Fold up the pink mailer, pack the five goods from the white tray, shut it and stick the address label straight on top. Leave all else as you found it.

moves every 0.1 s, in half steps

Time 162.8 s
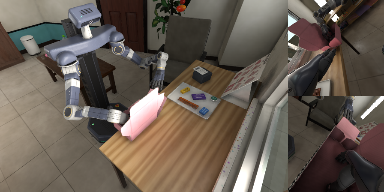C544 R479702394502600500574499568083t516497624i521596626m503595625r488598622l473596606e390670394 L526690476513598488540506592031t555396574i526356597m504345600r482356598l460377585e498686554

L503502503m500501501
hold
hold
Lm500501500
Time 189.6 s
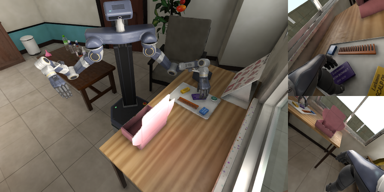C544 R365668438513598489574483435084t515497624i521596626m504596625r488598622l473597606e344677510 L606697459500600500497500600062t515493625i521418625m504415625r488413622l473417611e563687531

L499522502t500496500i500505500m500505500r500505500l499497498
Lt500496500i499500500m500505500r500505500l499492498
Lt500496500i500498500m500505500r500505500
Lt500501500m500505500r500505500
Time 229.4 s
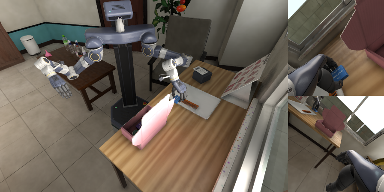C544 R364668438513598489574483435084t515497624i521596626m504596625r488598622l473597606e344677510 L555676428500600500433501574037t515481624i521429626m504430626r488431622l473434609e580651509

L376482514500496500500e481458420
L382484506e476422415
L393488485502496501500e469402413
L407492462502496501500e455410415
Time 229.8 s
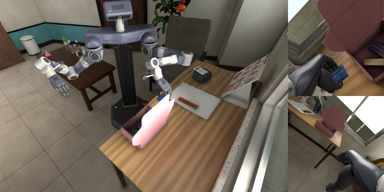C544 R364668438513598489574483435084t515497624i521596626m504596625r488598622l473597606e344677510 L527673427501600500431500572037t515481624i521429626m504430626r488431622l473434609e575636491

L423496435501496502500e440448414
L434498416501496502500e433478418
L441498408498496501500
L443498408498496501500
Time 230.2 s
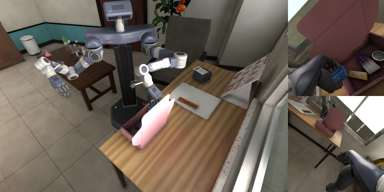C544 R364668437513598489574483435084t515497624i521596626m504596625r488598622l473597606e344677510 L512673409500600500428500570037t515481624i521429626m504430626r488431622l473434609e560628473

L441500408498496501500
L443502410498496501500e410500441
L450510420498496501500e418498455
L460526436t498480496
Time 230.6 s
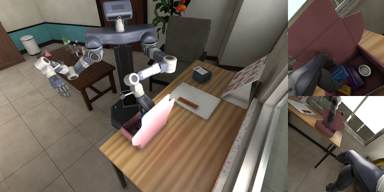C544 R364668437513598489574483435084t515497624i521596626m504596625r488598622l473597606e344677510 L499675390500600501426499567037t515481624i521429626m504430626r488431622l473434609e541628460

L480552462
L497574488
L504578501
L503566503
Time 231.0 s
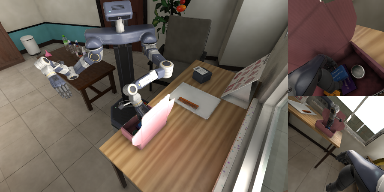C544 R364668437513598489574483435084t515497624i521596626m504596625r488598622l473597606e344677510 L498690386500600500426500567037t514482624i521429626m504430626r488431622l473434609e536636458

L501550502
L501534502
L501516502t501480496r500503499
L503504503500498500500
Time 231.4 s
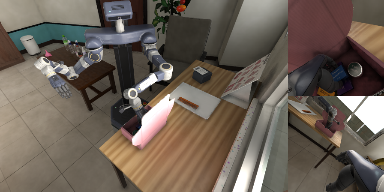C544 R364668437513598489574483435084t515497624i521596626m504596625r488598622l473597606e344677510 L497696386500600500426500567037t514482624i521429626m504430626r488431621l473434609e536641458

hold
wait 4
L503496503
hold
hold
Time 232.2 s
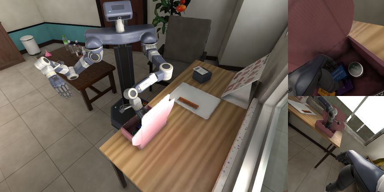C544 R364668437513598489574483435084t515497624i521596626m504596625r488598622l473597606e344677510 L498696386500600500425500567038t514482624i521429626m504430626r487431622l473434609e536641458

hold
Lt500490498i500505499m500503499r500501500
Lt499500500i500501500m500501500r500501500
Lt500501500i500498500m500498500r500498500l500498500
Lt500502500i500497500m500497500r500497500l500497500
Lt500503500i500496500m500496500r500496500l500495500
Lt500507500i500492500m500491500r500490500l500488500
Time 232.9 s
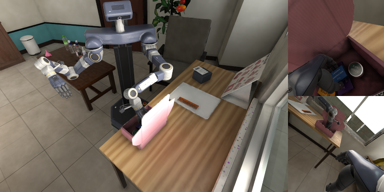C544 R364668437513598489574483435084t515497624i521596626m504596625r488598622l473597606e344677510 L498696386500600500425500567045t514485624i521425626m504426626r487427622l473429609e536641458

Lt501510500i500488500m500487500r500487500l500483501
Lt501506500r500488500
hold
Ll500497499
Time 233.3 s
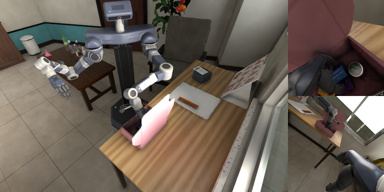C544 R364668437513598489574483435084t515497624i521596626m504596625r488598622l473597606e344677510 L498696386500600500425500567064t515493624i521415626m504414626r487414622l472413610e536641458

hold
hold
hold
L502498501
L502488501
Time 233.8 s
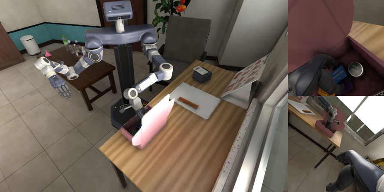C544 R364668437513598489574483435084t515497624i521596626m504596625r488598622l473597606e344677510 L498696386500600500425500567064t515493624i521414626m504414626r487414622l472411609e536641458

L502474501
L501450504
L501422504
L507414511500504500500e509456504
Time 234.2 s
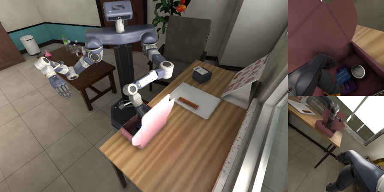C544 R364668437513598489574483435084t515497624i521596626m504596625r488598622l473597606e344677510 L498685386500600500425500567064t515493624i521414626m504414626r487414622l472411609e536636458

L517424526500512500500e535460516
L534448551500524500500e569476534
L552476579500538500500e605494561
L566492601500548500500e619508584
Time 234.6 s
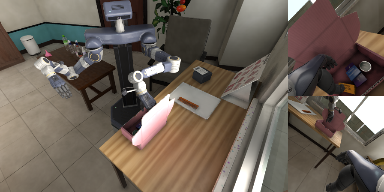C544 R364668437513598489574483435084t515497624i521596626m504596625r488598622l473597606e344677510 L505674397500600499439501579064t515493624i521414626m504414626r487414622l472411609e551630466

L571500612502552499500e622516609
L571502612502552501500e610520626
L570502610502552501500e598526646
L578502601501554502500e578532663
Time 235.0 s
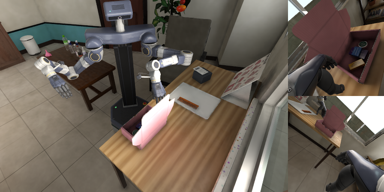C544 R364668438513598489574483435084t515497624i521596626m504596625r488598622l473597606e344677510 L518674418500600500469500595064t515493624i521414626m504414626r487414622l472411609e576634494

L591504586501554502500e552544664
L604504566502552501500e528550652
L616508546502552499500e509548628
L625510535500552500500e495542592
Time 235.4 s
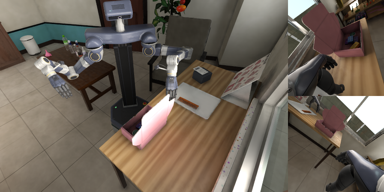C544 R364668438513598489574483435084t515497624i521596626m504596625r488598622l473597606e344677510 L543675436500600500515500599064t515493624i521414626m504414626r487414622l472411609e584644527

L628510532500552500500e491538560
L626510531500552500500e493526527
L624510531500552500500e497514503
L605522528499546498500e499510488
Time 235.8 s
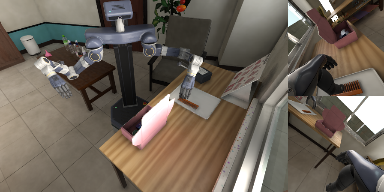C544 R364668438513598489574483435084t515497624i521596626m504596625r488598622l473597606e344677509 L571677442499600500551500586064t515493624i521414626m504414626r487414622l472411609e583651536

L567544518499530498500e497516488
L533548508499514498500e496518493
L512526505501506498500
L501506504
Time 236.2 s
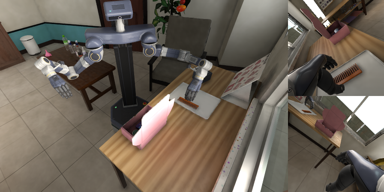C544 R365668437513598489574483435084t515497624i521596626m504596625r488598622l473597606e344677510 L581685445499600500563500577064t515493624i521414626m504414626r487414622l472411609e582654534

hold
hold
hold
hold
L498498499
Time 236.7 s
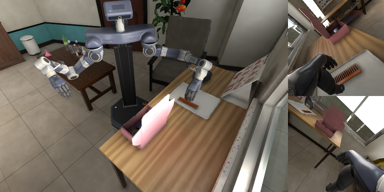C544 R365668438513598489574483435084t515497624i521596626m504596625r488598622l473597606e344677510 L581686445500600500564500577064t515493624i521414626m504414626r487414622l472411609e582654534

hold
hold
hold
L504522499t500498500m500501500r500502500l500503500
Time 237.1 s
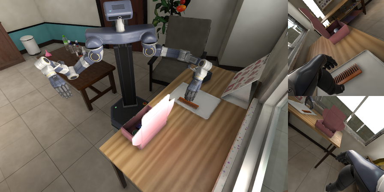C544 R364668438513598489574483435084t515497624i521596626m504596625r488598622l473597606e344677510 L581686444500600500563500577064t515493624i521414626m504414626r487414622l472412609e582654534

L507546496t500492500i500503500m500503499
L506552498t500497500i500500499m500501500r500502500
L504544499498498501500t500491500i500504500m500503500
L502536501t500502500i500501500m500501500
